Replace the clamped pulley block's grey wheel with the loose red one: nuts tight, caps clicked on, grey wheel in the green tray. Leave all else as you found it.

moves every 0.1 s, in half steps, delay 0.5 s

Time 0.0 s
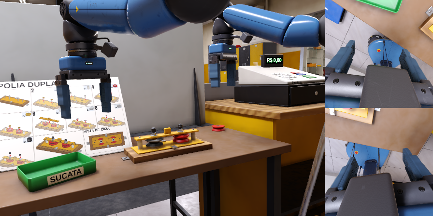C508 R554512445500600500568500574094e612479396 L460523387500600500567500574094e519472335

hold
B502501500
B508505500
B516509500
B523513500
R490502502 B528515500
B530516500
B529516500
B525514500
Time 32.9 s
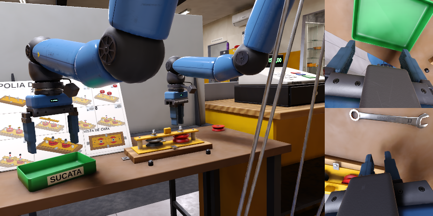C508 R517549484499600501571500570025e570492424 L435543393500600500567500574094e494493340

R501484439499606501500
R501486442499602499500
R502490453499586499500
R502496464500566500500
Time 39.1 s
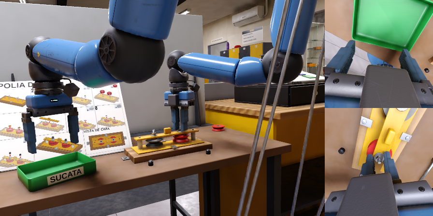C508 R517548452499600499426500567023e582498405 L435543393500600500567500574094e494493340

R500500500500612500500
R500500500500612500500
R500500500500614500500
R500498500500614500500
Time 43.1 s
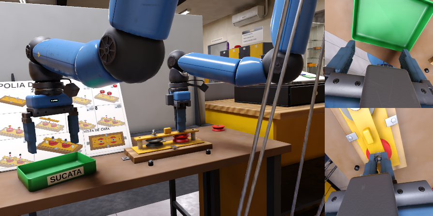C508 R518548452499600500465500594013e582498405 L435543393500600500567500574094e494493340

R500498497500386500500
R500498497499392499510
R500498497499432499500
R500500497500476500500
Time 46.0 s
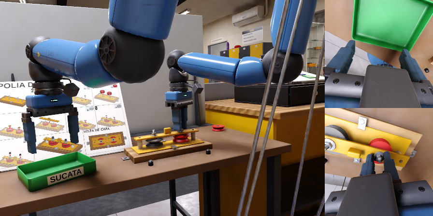C508 R517548452500600500571500570023e582498405 L435543393500600500567500574094e494493340

R501500499500614500500
R501500499500614500500
R500500500500614500500
R500500500500614500500
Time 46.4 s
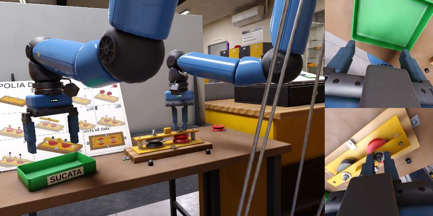C508 R517548452500600500600500490023e582498405 L435543393500600500567500574094e494493340

R500498500500606500478
R500498500500564500500
R500500500500522500500
hold
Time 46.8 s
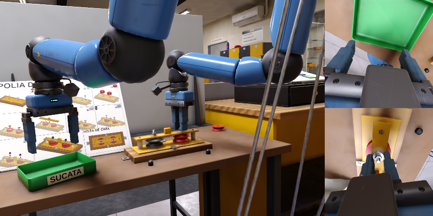C508 R518548452500600500557500418023e582498405 L435543393500600500567500574094e494493340

hold
hold
R501500499500490500500
R501500499500450500500
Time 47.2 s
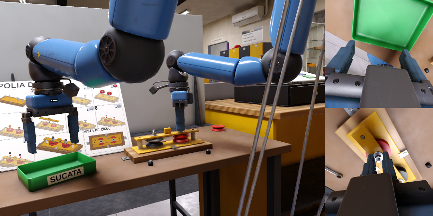C508 R517548452500600500498500400013e582498405 L435543393500600500567500574094e494493340

R501500499500408500500
R501500499500390500500
R501500499500388500500
R501500499500388500500
R501500499499386499500
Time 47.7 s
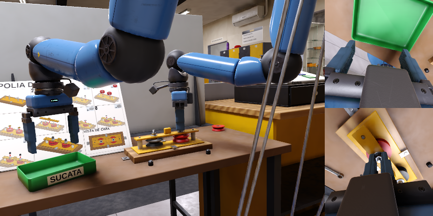C508 R517548452500600500501500400012e582498405 L435543393500600500567500574094e494493340

R501500499499386499500
R500500497500386500500
R499500499500386500500
R499500499500386500500
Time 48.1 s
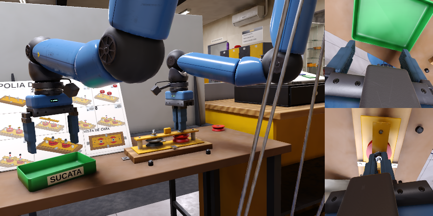C508 R517548452500600501570500429012e582498405 L435543393500600500567500574094e494493340

R499500499500388500500
R499500499500388500500
R499500499500386500500
R499500499500386500500
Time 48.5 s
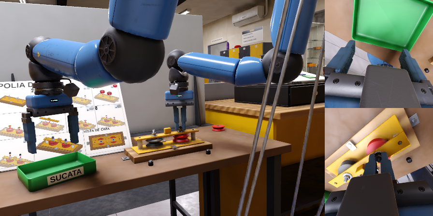C508 R518548452500600501600500508012e582498405 L435543393500600500567500574094e494493340

R499500499500386500500
R500500497499386499500
R498500496499386499500
R498500496499386501500
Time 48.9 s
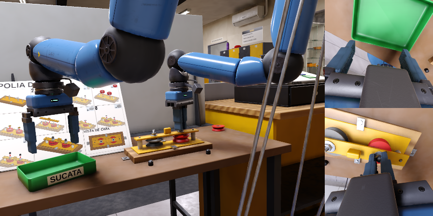C508 R518548452500600501558500581012e582498405 L435543393500600500568500574094e494493340

R498500496499386501500
R498500496500386500500
R498500496500386500500
R498500496499388499500
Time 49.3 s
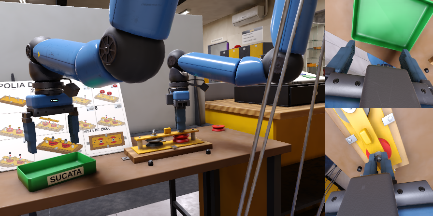C508 R518548452500600500475500597012e582498405 L435543393500600500567500574094e494493340

R498500496499388499500
R501500496497394500510
R501500496499434501500
R501500496500478500500
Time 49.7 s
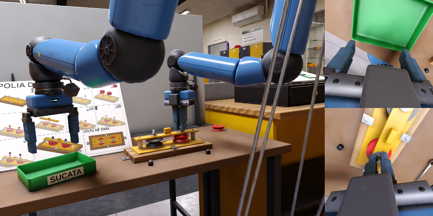C508 R518547452500600500409500542012e582498405 L435543393500600500567500574094e494493340

hold
R499498499499508501500
R499498501499548501500
R499500501500592500500
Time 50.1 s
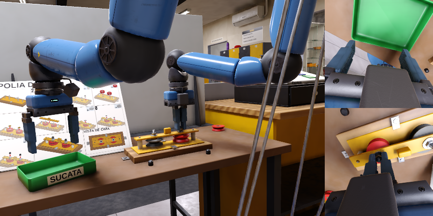C508 R517547452500600500408500461012e582498405 L435543393500600500567500574094e494493340

R500500500500610500500
R500500500500614500500
R500498500500614500500
R500498500500614500500
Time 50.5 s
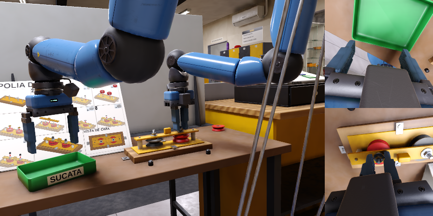C508 R518548451500600500411500453022e582498405 L435543393500600500567500574094e494493340

R500500500500614500500
R500500500500612500500
R500500500500612500500
R500500500500614500500
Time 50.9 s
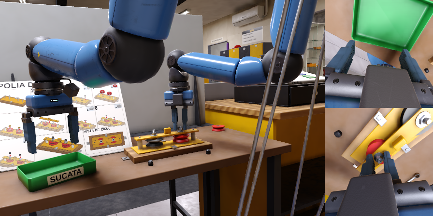C508 R517548452500600500404500529022e582498405 L435543393500600500567500574094e494493340

R501500499500614500500
R501498499500614500500
R500498500500614500500
R499500501500614500500
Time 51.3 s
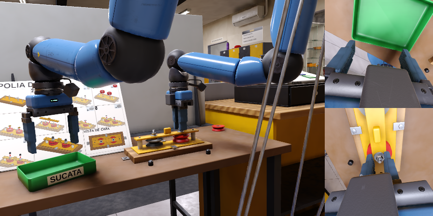C508 R517548452500600500460500592022e582498405 L435543393500600500567500574094e494493340

R500500500500612500500
R500500500500612500500
R501500499500614500500
R501498499500614500500
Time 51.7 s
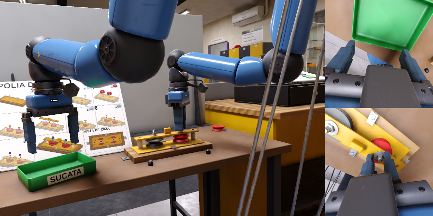C508 R518548452500600501545500589022e582498405 L435543393500600500567500574094e494493340

R500498500500614500500
R500500500501614501500
R500500500501612501500
R500500500500612500500
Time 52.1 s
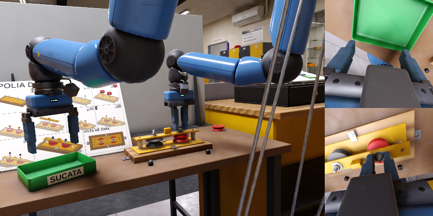C508 R517548452500600501597500523022e582498405 L435543393500600500567500574094e494493340

R500500500500614500500
R501500499500606500478
R501500499500564500500
R500498500500522500500
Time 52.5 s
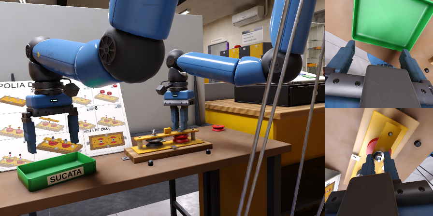C508 R517547452500600500580500440022e582498405 L435543393500600500567500574094e494493340

hold
hold
hold
hold
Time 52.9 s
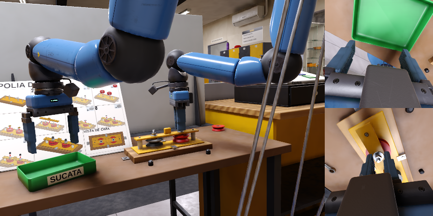C508 R517548452501600500508500400022e582498405 L435543393500600500567500574094e494493340

hold
R500500497500452500500
R500500497500402500500
R500500497499386501500
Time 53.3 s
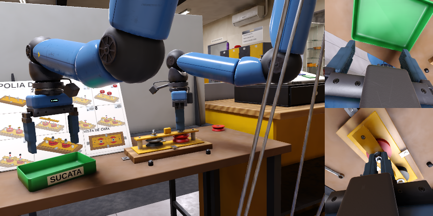C508 R517547452501600500498500400012e581498405 L435543393500600500567500574094e494493340

R500500497499386501500
R500500497500386500500
R500500497499384499500
R500500497499384499500
R500500497500384500500
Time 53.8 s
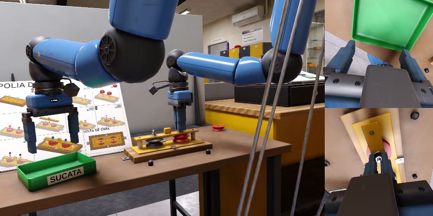C508 R517547452500600501543500410012e582498405 L435543393500600500567500574094e494493340

R500500497500384500500
R500500497499384499500
R500500497499384499500
R500500497500384500500
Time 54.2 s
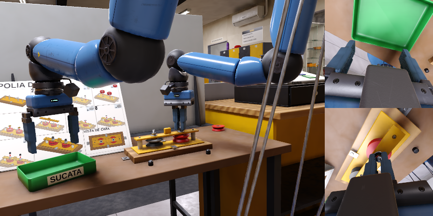C508 R517547452500600501597500475012e582498405 L435543393500600500567500574094e494493340

R500500497499384501500
R500500497499386499500
R500500497499386499500
R500500497500384500500
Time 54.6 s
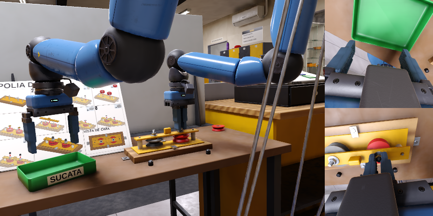C508 R518547452500600501581500558012e582498405 L435543393500600500567500574094e494493340

R500498497499384501500
R498498496499384499500
R498498496500384500500
R498498496499384501500
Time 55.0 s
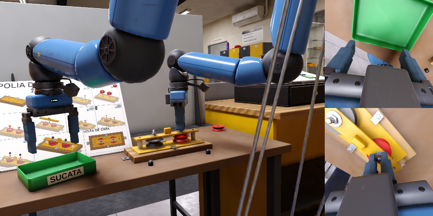C508 R518547452500600500508500600012e582498405 L435543393500600500567500574094e494493340

R500498497499384501500
R500498497500384500500
R500498497500386500500
R500498497499394499510
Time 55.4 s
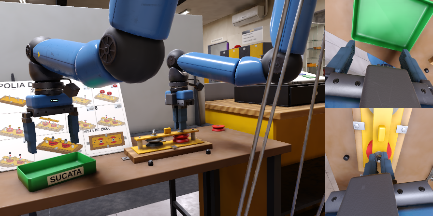C508 R518547452500600500429500570012e582498405 L435543393500600500567500574094e494493340

R500498497499432499500
hold
hold
R500500497499506501500
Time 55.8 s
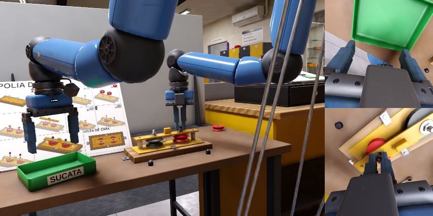C508 R517547452500600500400500490012e582498405 L435543393500600500567500574094e494493340

R500500500499548501500
R501500501500592500500
R500500500500610500500
R500500500500612500500
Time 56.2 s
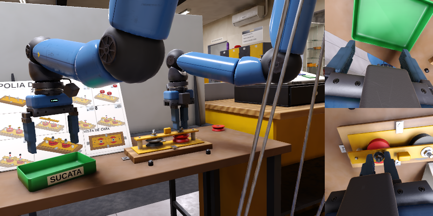C508 R517547452501600500412501452022e581498405 L435543393500600500567500574094e494493340

R500498500501612499500
R500498500501614499500
R500500500500614500500
R500500500500614500500
